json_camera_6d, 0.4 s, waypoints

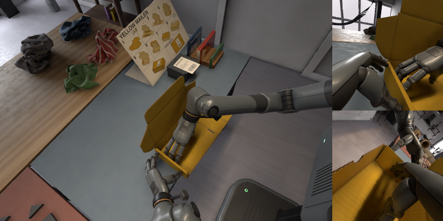R 72 144 818, -1 56 83, -56 69 -47, 96, tips 17 -28 114, 31 123 113, 6 120 117, -19 120 112. L 6 207 741, 43 -23 88, 81 53 -26, 93, tips 17 6 123, 29 -104 123, 6 -102 125, -18 -103 121. Base. Camera 794, -10 -55 -83
{"right": {"position": [0.072, 0.144, 0.818], "rotation": [0.829, 0.467, -0.307, -0.559, 0.685, -0.466], "gripper": 0.096, "thumb": [0.017, -0.028, 0.114], "index": [0.031, 0.123, 0.113], "middle": [0.006, 0.120, 0.117], "ring": [-0.019, 0.120, 0.112]}, "left": {"position": [0.006, 0.207, 0.741], "rotation": [0.407, -0.816, -0.411, 0.807, 0.531, -0.256], "gripper": 0.093, "thumb": [0.017, 0.006, 0.123], "index": [0.029, -0.104, 0.123], "middle": [0.006, -0.102, 0.125], "ring": [-0.018, -0.103, 0.121]}, "base": [0.000, 0.000, 0.000]}

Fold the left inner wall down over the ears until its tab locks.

{"right": {"position": [0.070, 0.150, 0.815], "rotation": [0.835, 0.459, -0.304, -0.550, 0.708, -0.444], "gripper": 0.096, "thumb": [0.017, -0.029, 0.115], "index": [0.031, 0.120, 0.115], "middle": [0.006, 0.130, 0.113], "ring": [-0.019, 0.122, 0.112]}, "left": {"position": [0.014, 0.204, 0.748], "rotation": [0.394, -0.822, -0.411, 0.798, 0.528, -0.291], "gripper": 0.096, "thumb": [0.021, 0.012, 0.122], "index": [0.029, -0.102, 0.124], "middle": [0.006, -0.102, 0.125], "ring": [-0.018, -0.102, 0.121]}, "base": [0.000, 0.000, 0.000]}
